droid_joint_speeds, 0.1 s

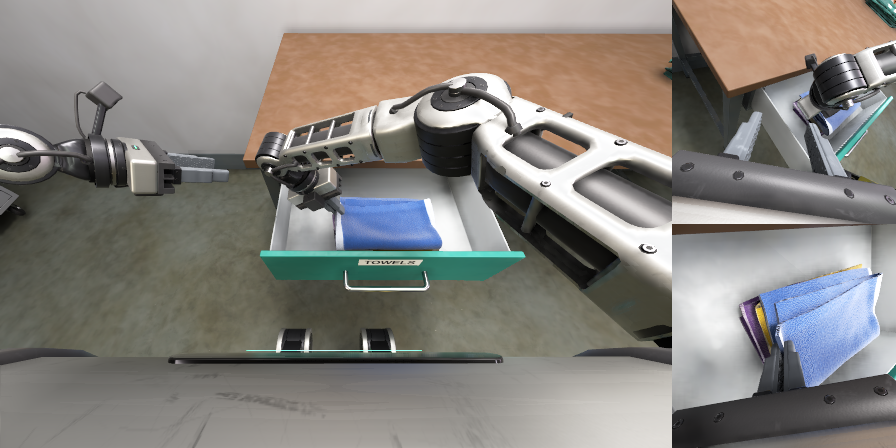R joints 82 -13 -117 59 -94 96 -105, 433 -6 726, 2 -54 -84, -2 -84 54, 3. L joints 72 89 -87 126 -72 27 -19, 410 223 884, 49 -66 -57, -69 -69 20, 53. Torso joints 319. Base. Head 0 58. Camera 109 0 1177, 53 0 -85, 0 -100 0

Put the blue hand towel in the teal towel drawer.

[0.02, 0.00, 0.00, -0.11, -0.03, -0.02, 0.00, 1.00, 0.00, 0.00, 0.00, 0.00, 0.00, 0.00, 0.00, 0.51, 0.000, 0.000, 0.000, 0.00, 0.00, 0.00]
